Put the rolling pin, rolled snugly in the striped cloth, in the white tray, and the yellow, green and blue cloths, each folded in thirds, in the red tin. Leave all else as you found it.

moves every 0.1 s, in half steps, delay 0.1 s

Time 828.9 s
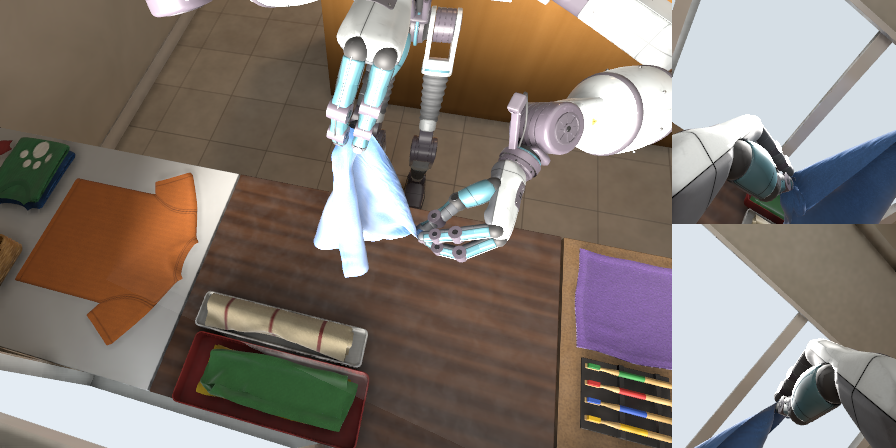C562 R505597332472581449478443421000t520550653i530562655m506561654e428608430 L531655326408538485484500599000t522451653i534436655m506435653e678662409

L502502499501498502500t499521500i497477500m500479501
L503502501t501524501i498478500m500480502
L503502501499500503500t500516501i500485500
L504504502t500505500i500495499m500496500
L508506502499500503500
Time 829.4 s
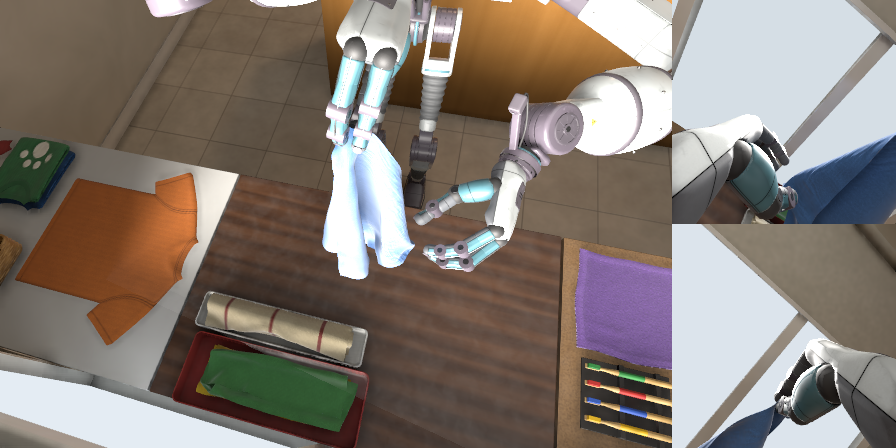C562 R505597332472581449478443421000t520550653i530562655m506561654e428608430 L532656326408536485484499599041t521473653i530412655m506412654e679663410

L520508502499500505500
L533514504499500510500
L546520508498500513500
L553522508498500513500
R500500500501502502500 L553522508498500513500
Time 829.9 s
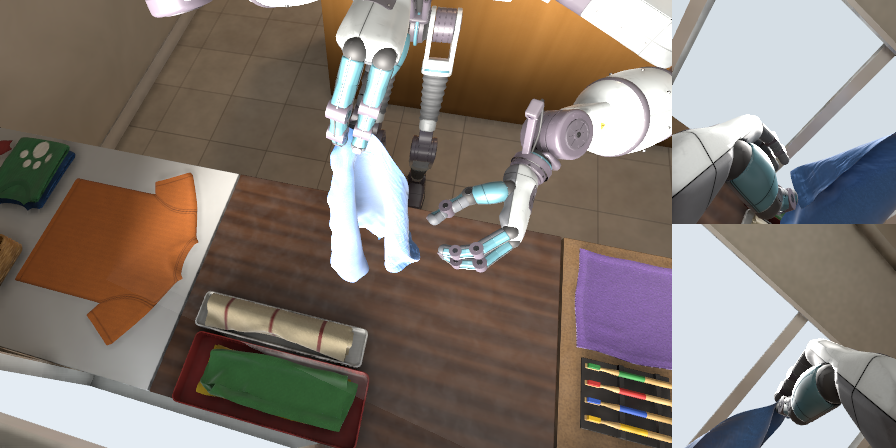C562 R505597332472581449478443421000t520550653i530562655m506561654e428608430 L539658327406530484483499599040t521473653i530412654m506412654e684665415

R500500500 L551520508498502513500
L542518506499502510500
L533514504498500508500
L518508503
hold
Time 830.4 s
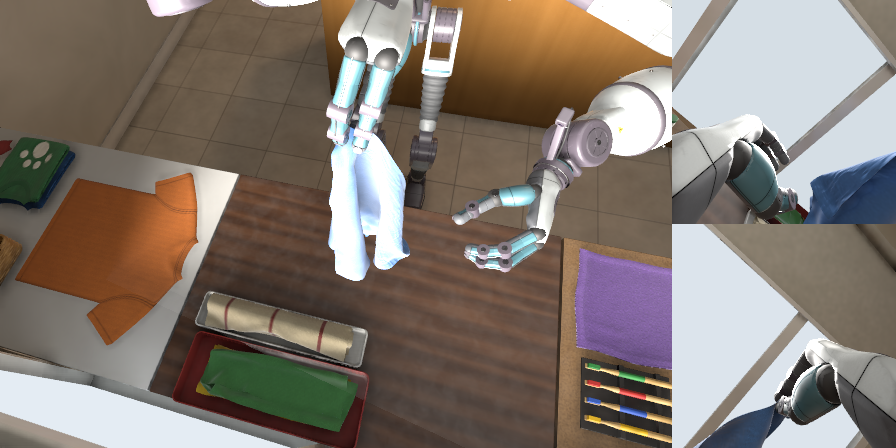C562 R505597332471581449478443421000t520550653i530562655m506561654e429608430 L550663329404521484483500599040t521472653i530412654m506412654e693666427

hold
hold
hold
hold
hold
